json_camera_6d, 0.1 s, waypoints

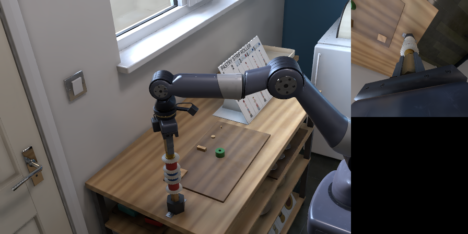R -19 97 1207, 8 85 53, 21 50 -84, 24. Base. Camera 984, -9 -85 -53
{"arm": {"position": [-0.019, 0.097, 1.207], "rotation": [0.974, -0.182, 0.137, 0.212, 0.502, -0.838], "gripper": 0.024}, "base": [0.000, 0.000, 0.000]}

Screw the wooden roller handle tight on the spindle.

{"arm": {"position": [-0.019, 0.097, 1.206], "rotation": [0.976, -0.179, 0.126, 0.202, 0.511, -0.835], "gripper": 0.000}, "base": [0.000, 0.001, 0.000]}
